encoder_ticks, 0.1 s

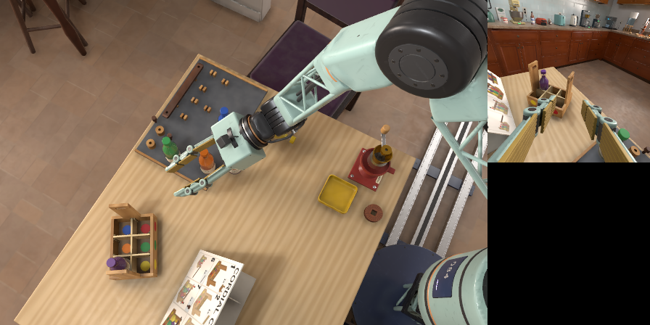R joints 5 48 114 111 50 20, 900 170 232, 52 67 -53, 79 -61 0, 60. Torso joints 176. Base. Camera 585 357 1276, 17 -28 -94, -86 -51 0
2101,2592,3350,3315,2612,2272,60,176,0,0,2048

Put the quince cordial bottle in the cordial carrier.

2121,2581,3404,3424,2606,2217,60,176,0,0,2048
